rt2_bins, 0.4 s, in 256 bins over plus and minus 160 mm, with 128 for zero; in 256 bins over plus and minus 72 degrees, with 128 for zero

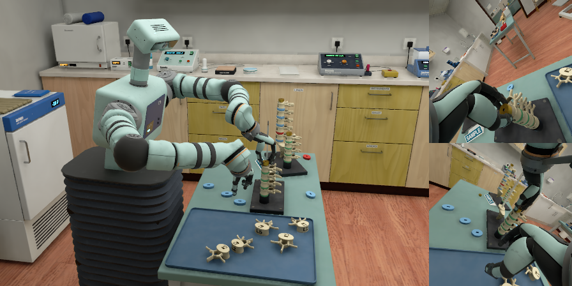R 485 -212 125, -22 13 -97, 50 87 0, 26, tips 12 13 104, 12 65 105, 6 37 62. L 550 -84 173, 0 0 -100, -82 -57 0, 16, tips 13 -24 104, 20 -53 105, 5 -52 105. Base. Camera 665 -1331 724, -21 91 -36, 97 22 -1

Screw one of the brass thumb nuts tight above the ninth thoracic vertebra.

0 128 128 128 128 128 128 173 128 128 128 128 128 128 128 128 128 128 127 128 128 128 117 252 128 128 128 128 128 128 128 128 128 128 128 128
